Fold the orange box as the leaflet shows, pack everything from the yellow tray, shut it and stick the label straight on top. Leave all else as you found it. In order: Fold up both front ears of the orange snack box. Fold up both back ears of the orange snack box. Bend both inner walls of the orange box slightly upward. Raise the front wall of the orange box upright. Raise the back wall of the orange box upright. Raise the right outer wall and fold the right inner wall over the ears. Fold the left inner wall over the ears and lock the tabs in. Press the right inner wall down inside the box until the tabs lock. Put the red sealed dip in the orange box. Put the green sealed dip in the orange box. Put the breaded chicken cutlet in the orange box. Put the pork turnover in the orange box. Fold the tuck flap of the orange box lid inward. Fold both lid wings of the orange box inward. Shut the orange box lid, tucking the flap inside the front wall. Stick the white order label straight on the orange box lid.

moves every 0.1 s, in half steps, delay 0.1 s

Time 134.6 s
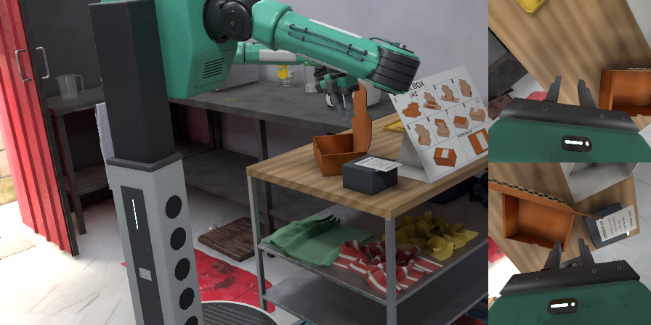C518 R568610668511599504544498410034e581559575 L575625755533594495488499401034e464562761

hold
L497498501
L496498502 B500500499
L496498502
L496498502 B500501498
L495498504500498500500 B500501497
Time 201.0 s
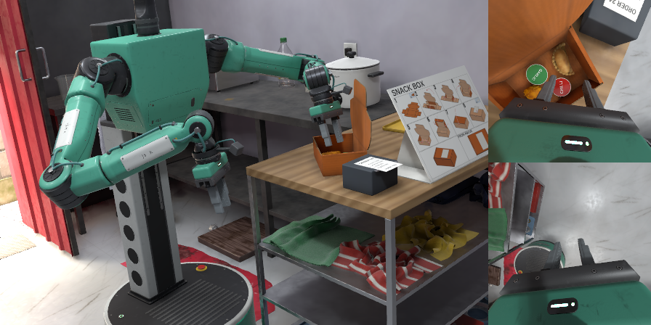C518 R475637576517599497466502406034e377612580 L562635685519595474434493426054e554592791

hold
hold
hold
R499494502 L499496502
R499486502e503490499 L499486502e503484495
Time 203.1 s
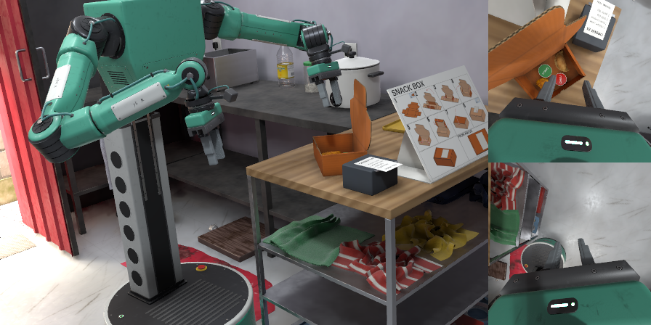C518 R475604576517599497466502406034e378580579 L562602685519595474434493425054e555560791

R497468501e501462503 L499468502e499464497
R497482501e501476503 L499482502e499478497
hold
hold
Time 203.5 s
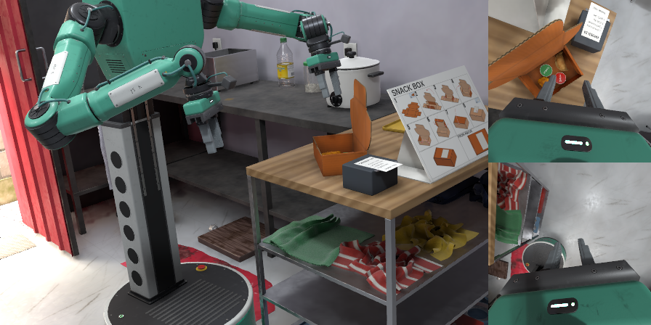C518 R475598576517599497466502406034e377573580 L562595685519595474434493425054e555552792

hold
R499496502
hold
B500499502
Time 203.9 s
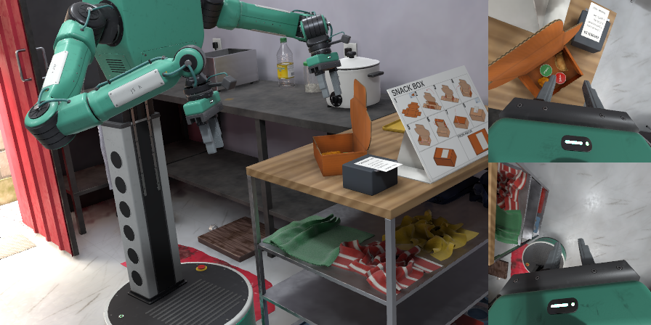C518 R475598576517599497466502406034e377573580 L562595685519595474434493426054e555552792

B501497508
B503493517
B505489527
B507486536
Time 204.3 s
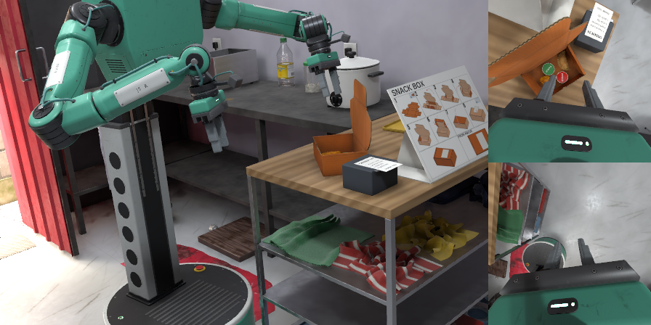C518 R479598576517599497469502405034e380573578 L563595688520595475436493423054e552552794

B509483545
B511479553
B512476560
B513474566
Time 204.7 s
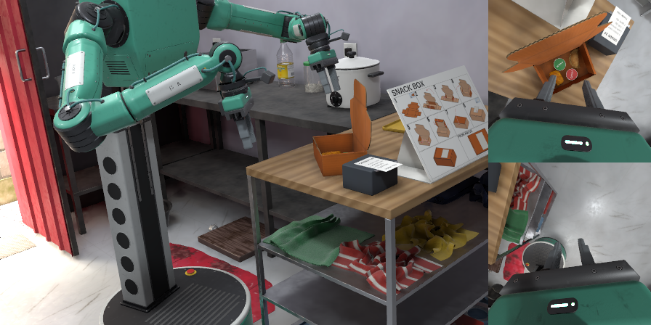C518 R498598579517599500483502401034e398573567 L565595702524595478448493415054e540552804

B514473571
B515471576
B516470578
B517469580
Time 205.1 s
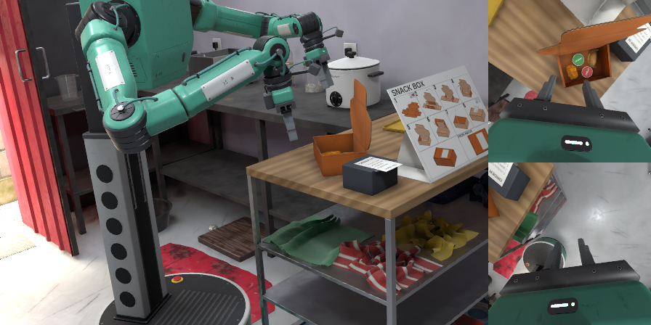C518 R525598589517599503505502400034e429573555 L563595723528595484468493405054e518552817

B517469580
B516469580
B516470578
B515471575
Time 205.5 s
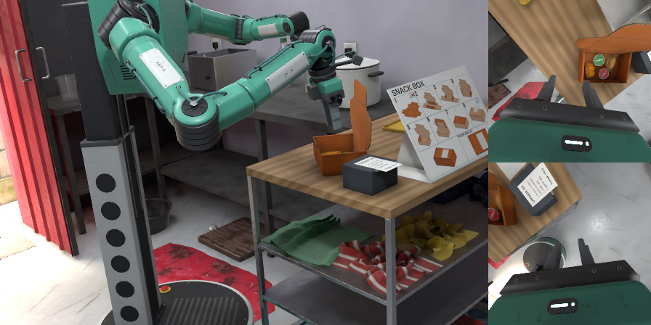C518 R552598605515599507529503404034e467573550 L557595745531595491492493401054e490552825

B514473571
B513475565
B512477559
B510480552
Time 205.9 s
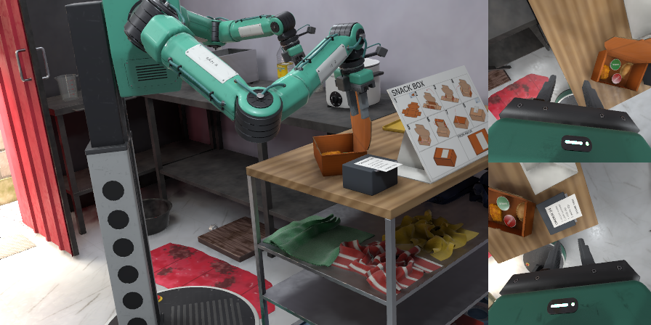C518 R572598625513599510548502413034e501573554 L547595763532595498513493401054e464552827

B508483543
B507487534
B505490526
B503494516
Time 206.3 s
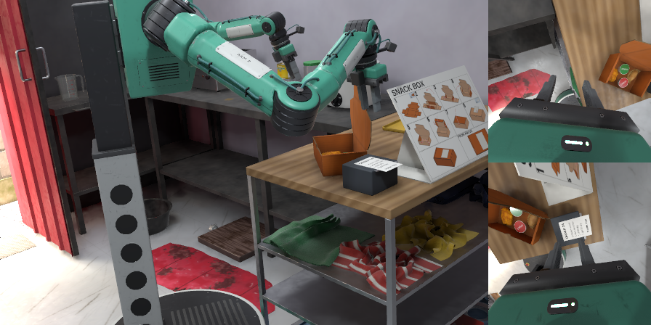C518 R581598638512599512559503419034e522573559 L539595772532595502525493403054e448552826

B501497507
hold
hold
hold
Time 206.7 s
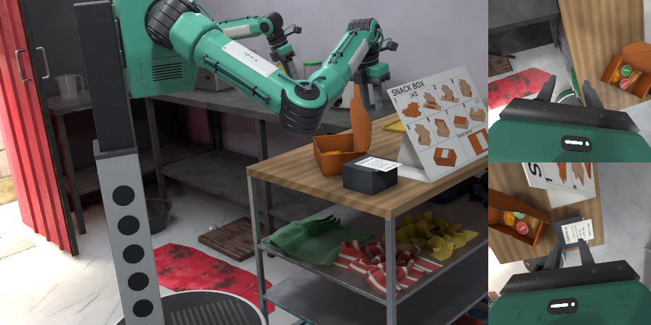C518 R582598641512599512561502420034e526573561 L538595773532595502527493404054e444552825

hold
R493486522500490500530 L513502487499516497482
R487472544501482498500 L527506477499530494500
R485466558501476498500 L532508473497536493500
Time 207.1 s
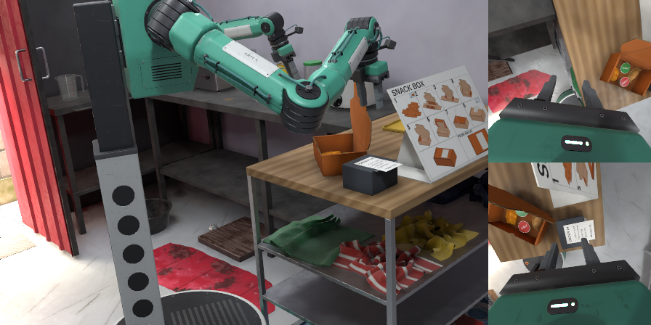C518 R581596644511599513564503423057e527573562 L540596772533594499519493402042e445553825

R484464564501474498500e535482538 L532508473496536495500
R484462567502472497500e538468533 L531506472497536493500
R484462564504472498500e535474538 L532506471497538493500
R484466564503472499500e533484548 L531506472497538493500
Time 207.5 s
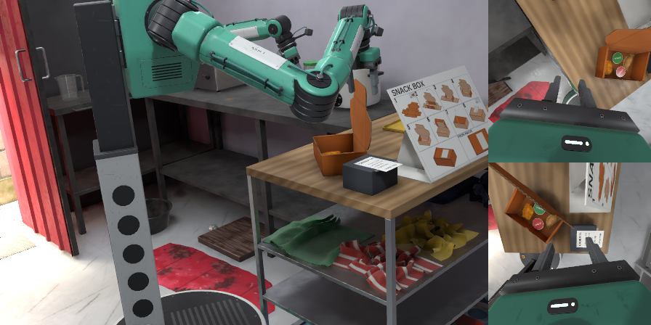C518 R578589658510598516578502438064e534569570 L548598766536593488491490401036e449555823

R486470568501472498500e534478549 L531506472497536493500
R491474571501472498500e535468548 L529508471497536493500
R493480572503472499500e530476552 L529506471497536493500
R494486573504474498500e526486558 L529506474497536493500
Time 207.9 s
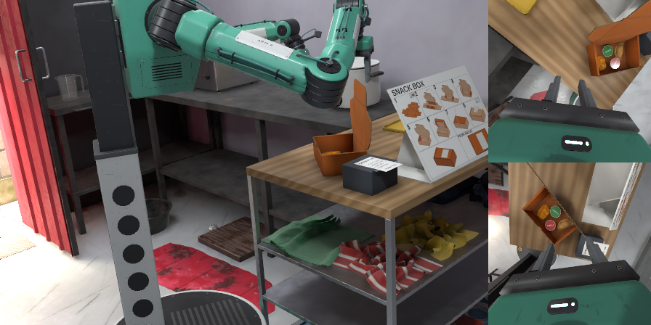C518 R576583673507598519590502456064e541564580 L555600760534591476463489408036e455557820

R497490573502474497500e523492563 L529506474497536493500
R500496572501474498500 L529506474497536493500
R501502573501474498500 L531506472497536493500
R503504572504474498500 L531506472497536493500
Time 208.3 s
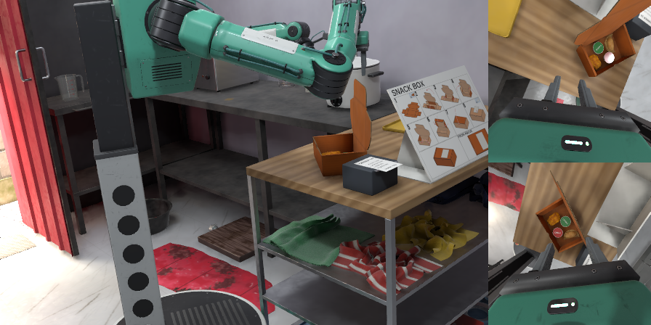C518 R576582689504598521597502474064e546561593 L562602755530589465439490421036e461559816

R504504573504476498500 L528506473497536493500
R504506570501476498500 L528506473499536494500
R503504567501476498500 L528506473499536494500
R504504555502480497500 L528506473497536493500
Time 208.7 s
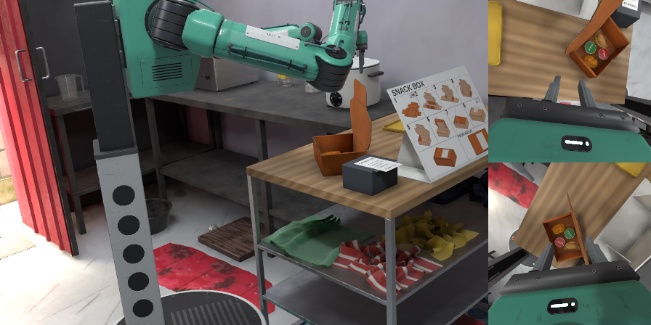C518 R577583705501597523600501493064e548560607 L569604749522587456419491442036e470561811

R502502540502486497500 L528506473497536493500
R499500519501492498500 L528506473498536492500
L528506473498536492500
R498498496 L528508473499534494500
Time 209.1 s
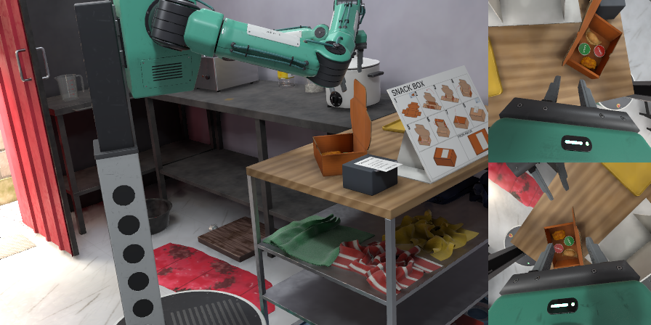C518 R577584713500597524600500503064e549559616 L575606744513585449406494466036e479563803

L527508475499534494500e550492454
L526506476497536493500
L523504480497532493500
L513504485499518497500
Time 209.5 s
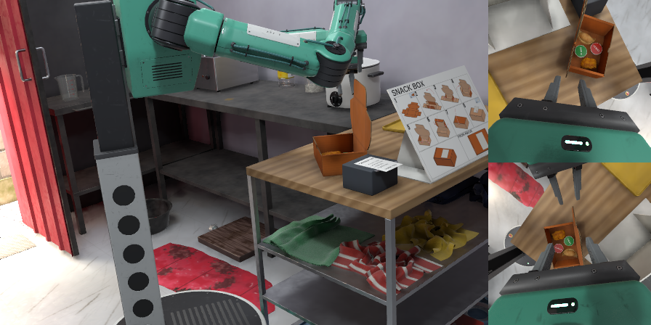C518 R577584713500597524600500502064e548559615 L582608739502584445400498493036e489562794

L502498494501506498500
hold
hold
R500524500 L500522486501500503500
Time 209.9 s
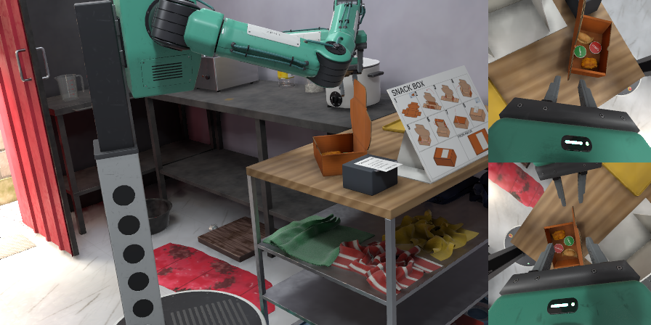C518 R577584713500597524600500502064e548559615 L583608738500584445400499498036e492562791

R503550502 L500542471
R503558502 L501546467501500503500
R502546501 L500536476501500503500
R500524500 L496520485
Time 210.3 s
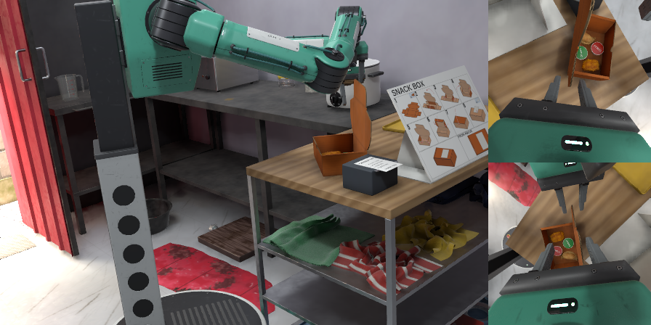C518 R578594713499597524600500502064e547562615 L583616733498584445400496498036e493565787

hold
R497498501
hold
hold
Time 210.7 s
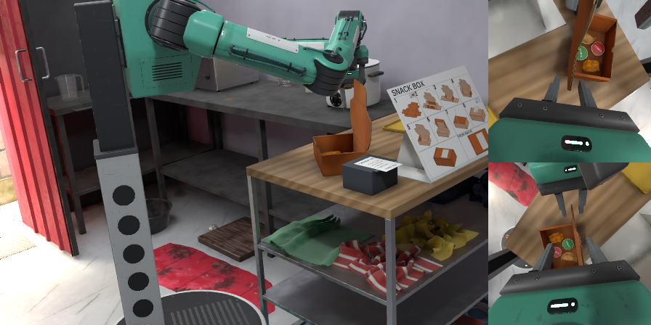C518 R578596714500597524600500502064e546564615 L583618732498584445400496498036e494566785

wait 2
L498496496
hold
R497498498 L498496499
hold
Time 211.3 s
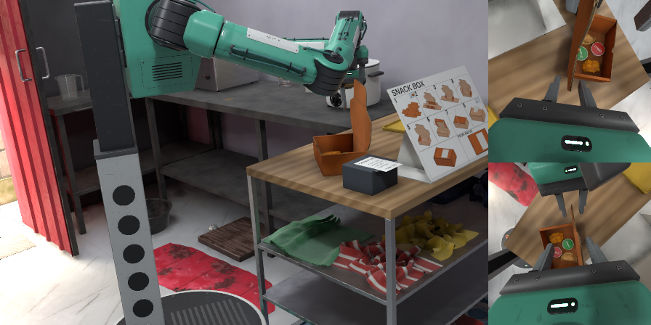C518 R578596714500597524600500502064e546564615 L583618732498584445400496498036e494566785

hold
L498498499500500500464
hold
hold
hold
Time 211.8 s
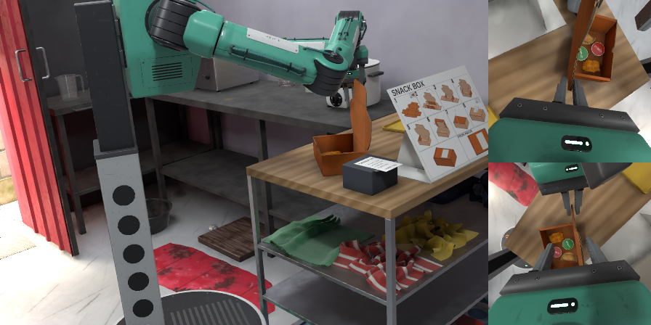C518 R578596714500597524600500502064e546564615 L583618732497584445400496498003e494566785

R487498498
R468500498
R455506499
R452514499
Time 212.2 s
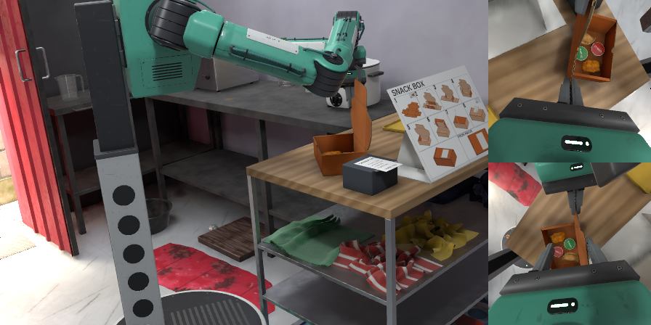C518 R575596713500597524600500502064e546565614 L583618732497584445400496498002e494566785

R454526500
R460540499 L500498500
R469550499
R477554499
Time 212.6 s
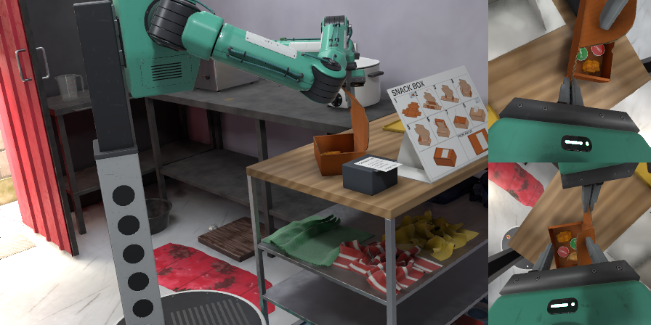C518 R567600713501597524600498502064e544569612 L583618732498584445400497499002e494566785

R487546498 L500498500501498503500
R494538498
R501532498
R506526499
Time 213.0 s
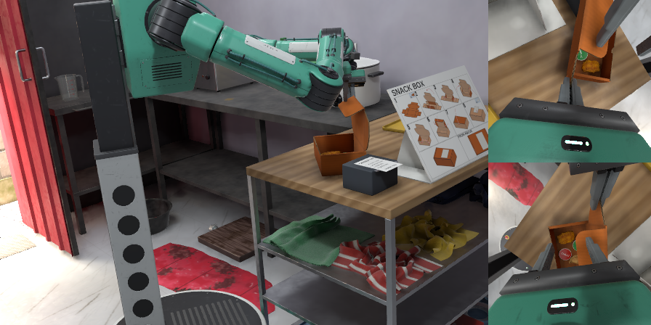C518 R565609713501597525600498502064e542573611 L583618732498584445400497499002e494566785

R501516496
R488508489
R470498477
R452490460e496504459
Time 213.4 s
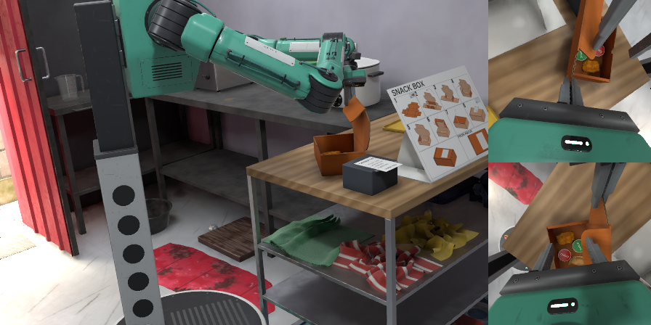C518 R565612713500597524600499503064e541575610 L583618732497584445400496498002e494566785

R449484439503502502500
R459480417508502503500
R476480402509500504500
R491478395512500503500
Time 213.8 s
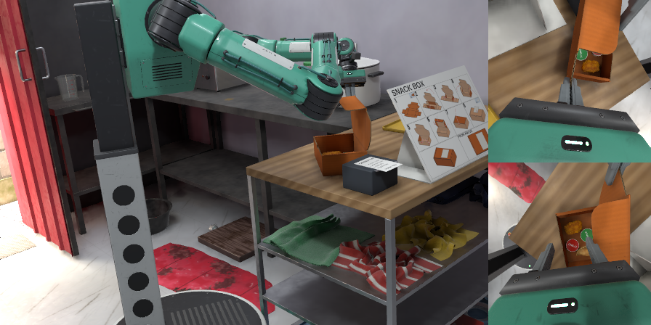C518 R555609700500596527600500502064e539576596 L583618732498584445400496498002e494566785

R498478395515500503500
R500478396515500503500
R509480400515500503500
R523484405515500503500
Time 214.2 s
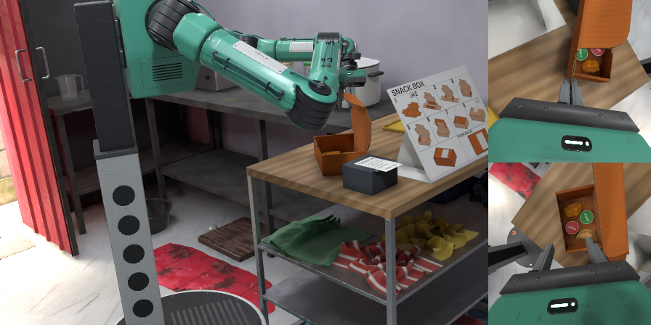C518 R555604678498593537600501502064e531574571 L583618732497584445400496498002e494566785

R546494420515500503500
R573506441513500502500
R591512455513500502500
R594514460513500502500
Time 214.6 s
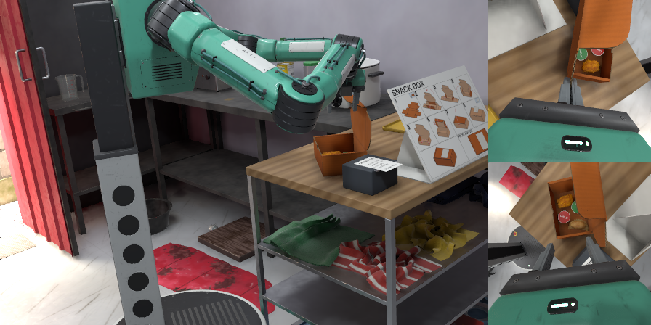C518 R566603661496588547600503502064e523570555 L583618731498584446400496498002e494566785

R578528477509500501500
R549550506504500501500
R522560529503502499500
R504554534
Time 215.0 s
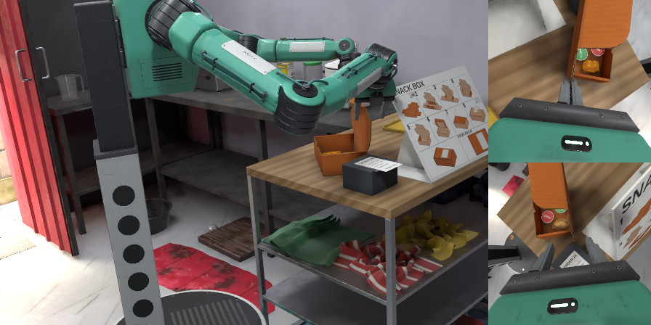C518 R583610656494584554600505503064e524572558 L583618731497584445400496498002e494566785

R495536526
hold
hold
hold
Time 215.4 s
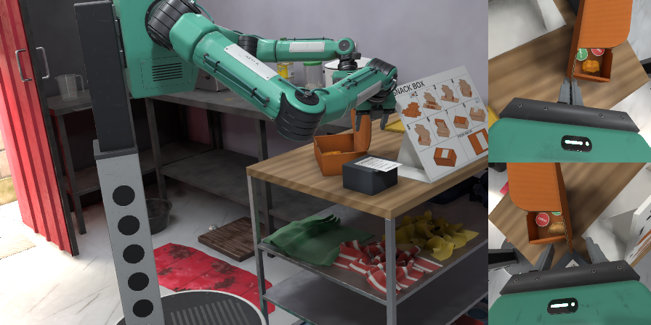C518 R583618661495584555600505502064e524577562 L583618731497584445400496498002e494566785

R499498502
hold
L496498502
hold
hold
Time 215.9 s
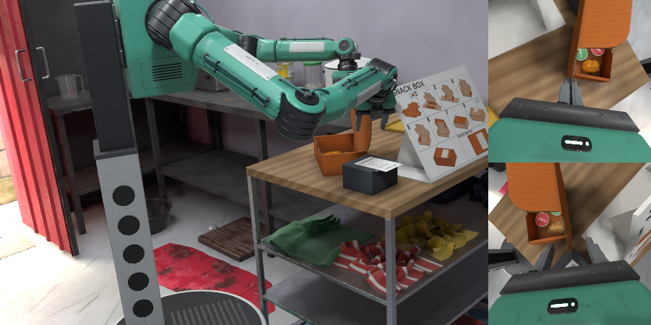C518 R583618662495584554600504502064e524576562 L583618732497584445400496498002e494566785

hold
R494498501501500496460
R493498503500500493460
R493498503499500494460
R496498502499500497472
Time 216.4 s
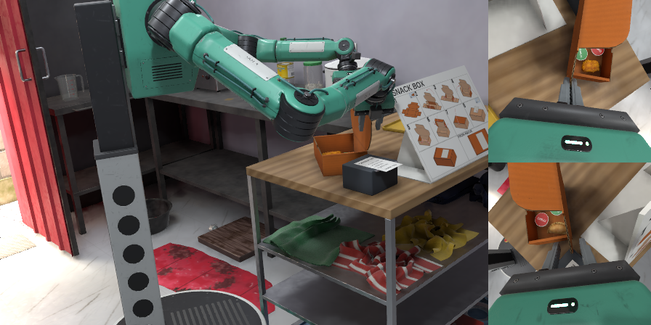C518 R583618662498584555600502502028e523577561 L583618732497584445400496498002e494566785

R497498501501500498500
R496498502501502498500 L494500501499496502500
R493496503501514498500 L490500501500484500500
R488498504502528497500 L485498497500472500500
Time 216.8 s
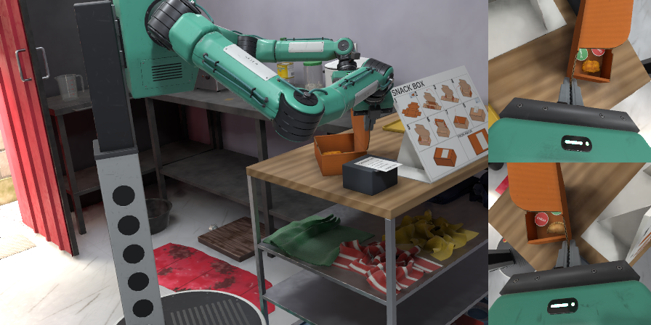C518 R582618662499584554600501500002e523577560 L583618732500584445400497496002e492567788

R484496506501536496500 L482500495500466500500e469508532
R482496505502536497500 L480498494500464500500
R484498506501536498500 L481498492500464500500
R486498507501536498500e489508498 L483500493500464500500
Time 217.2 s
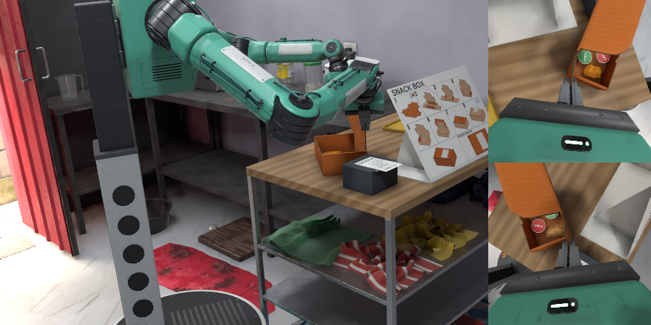C518 R580618662512584553597500477002e519578557 L580618731514584447404499473002e486568794

R486498510501536498500 L484500492500464500500
R486498510501536498500 L483500489500464500500
R485498512501536498500 L483500489500466500500
R485498512501536498500 L485498487498466499500
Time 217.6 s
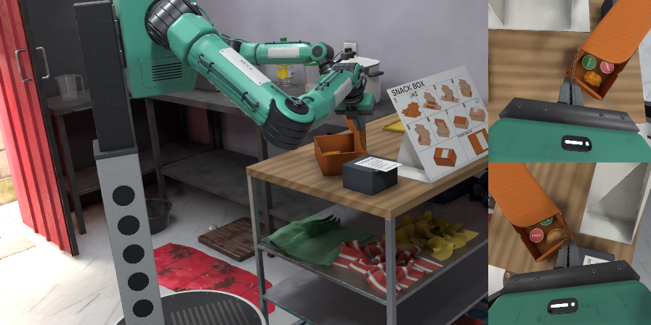C518 R577618663526584547587500451002e517580556 L577618730529584454415501448002e479570799

R487498513501536498500 L486500486498466499500
R487500513501536498500 L486500486499466502500
R487498515502534497500 L487500487499466502500
R487498515502534497500 L487502487498466499500
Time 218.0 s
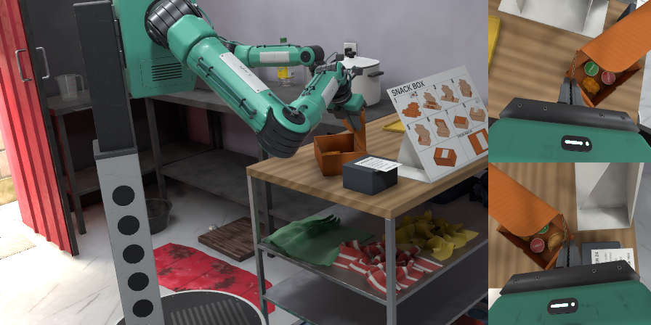C518 R575618665539584538570499429002e514586560 L575618728542583463432502427002e475572801

R489498517503534495500 L487502484498466499500
R489498517503534495500 L488500482498466499500
R489500517502534497500 L490502483497468501500
R489500517502534497500 L490502483497468501500
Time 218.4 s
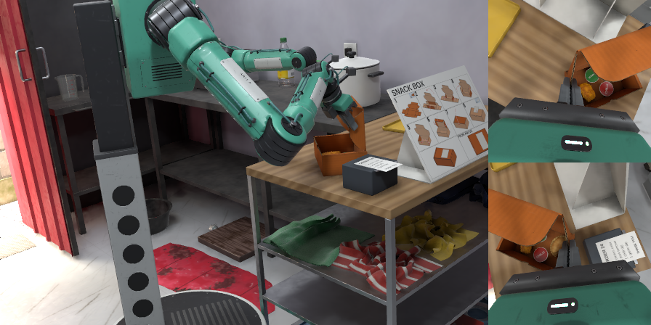C518 R572619667550582526548499412002e512593568 L573618726552582476455502411002e473577799

R489500517503532495500 L488502482497468498500e504524476
R489500517503532492500 L488504482496468495500e502526475
R489502517504532491500 L489504481494468494500e500530471
R491502518505532489500 L489506481494468494500
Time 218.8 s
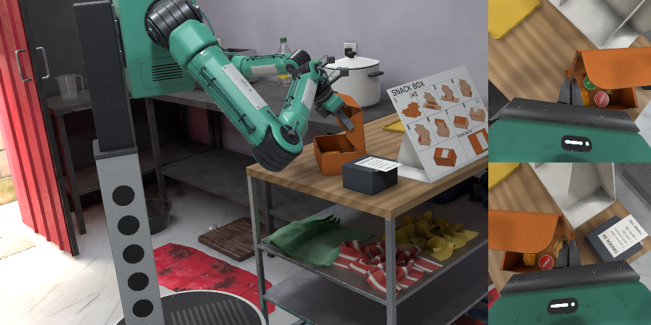C518 R570619670559580511520499402002e510602580 L571618723561579491484502401002e472584793

R491504518505532489500e492522548 L491506482494468491500
R489504517506530487500 L489506481494470491500
R487506515506526484500 L488508482494476487500
R484510513503520481500 L486512486495482482500
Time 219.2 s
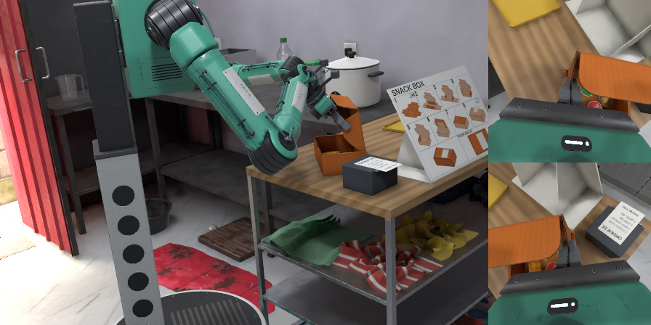C518 R569620672567574497494501400002e507607590 L569619720568573506509499400002e470592786

R481514511502508472500 L481516489495490475500
R477520506501500467500 L477522492498498470500e452528504
R476522503499496466500 L476524493501504467500e447524510
R479524503497494464500 L477524494501506467500
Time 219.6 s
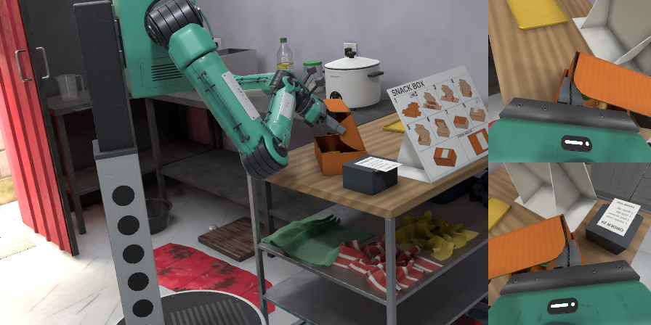C518 R566623673579561493487505401002e502609589 L566622720579560511517496401002e463597785

R481524504497492464500 L481526497501508467500
R482526502496492463500e485502480 L481526497503508466500
R483526501495492465500e490500483 L483528496505508467500
R486526500495492468500 L486526496506508470500
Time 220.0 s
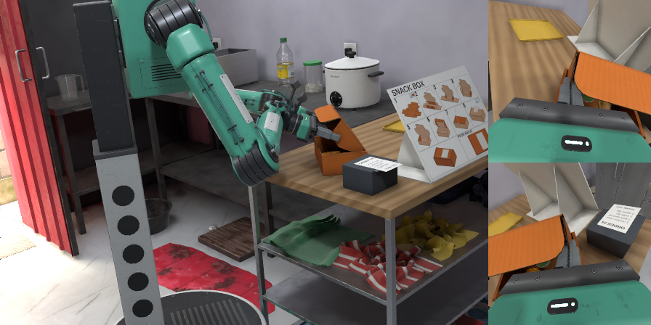C518 R562628673593537495492507401002e497611584 L562627720593537509512494401002e451603785

R489516502496494481500 L489518495505508482500
R493506503497496493500
hold
hold
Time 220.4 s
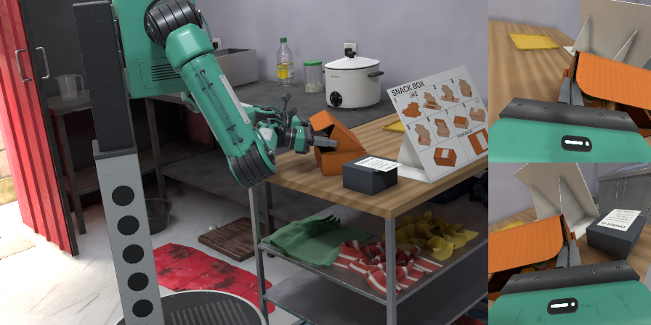C518 R560631673597522497495506400002e495611583 L560631720597522506508495400002e444606784

R498500503497496501540
R498502503497496501540
R499500502500498500540
R500500500500500500530
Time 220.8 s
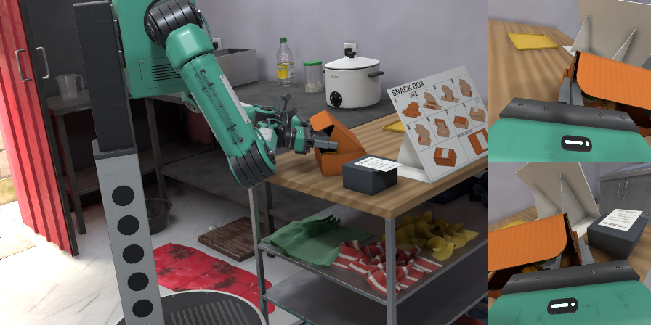C518 R560632673597523498497505400042e495611583 L560631720597522506507495400002e445606784

hold
R498498499
R486494500
R464490500
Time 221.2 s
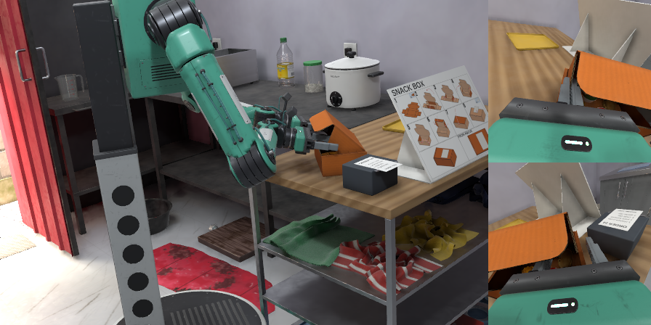C518 R560631673597523498496505400064e495611583 L560631720597522505507495400002e445606784

R451488498499498502500
R453486495496496507500e492500487
R469486489489494512500
R489490481482490519500
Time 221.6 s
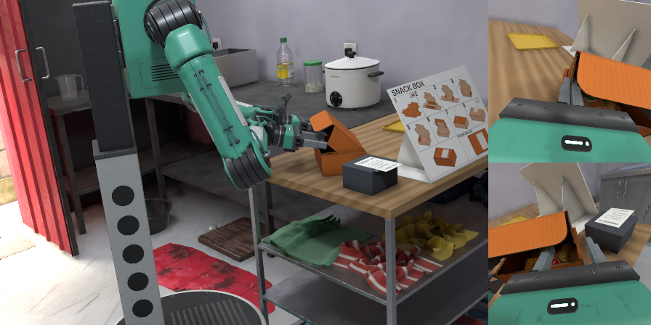C518 R550629672597526499499502400064e492612581 L560631720597522505507495400002e445606784

R498490474479488524500
R499490473478488526500
R501490474478486526500
R501490474478486526500e529470471
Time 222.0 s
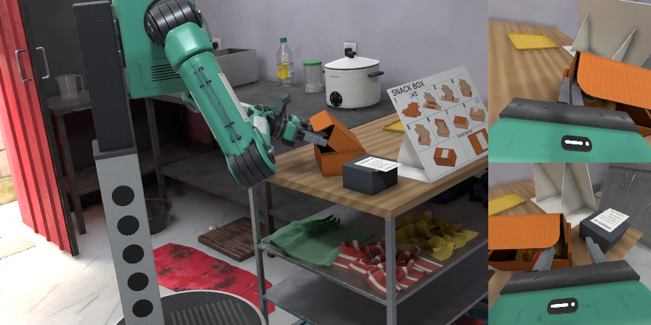C518 R550627667590543502509487401064e495608574 L560631720597522505507495400002e445606784

R498490474478488526500e531470475
R500488476478488526500
R499488480479486524500
R500486486482484524500
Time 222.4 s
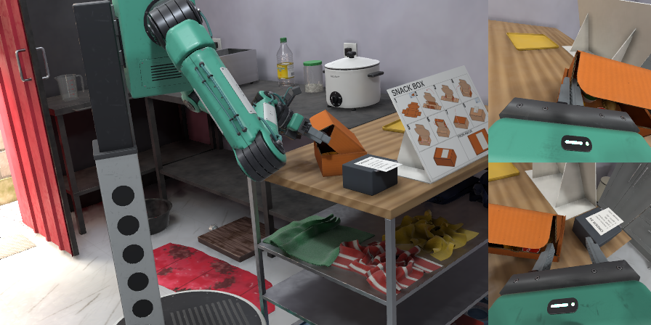C518 R550625662579562503525472407064e502601568 L560631720597522505507495400002e445606784

R501486491484480523500
R504486498487474520500
R503488502491470518500
R503486507491470518500
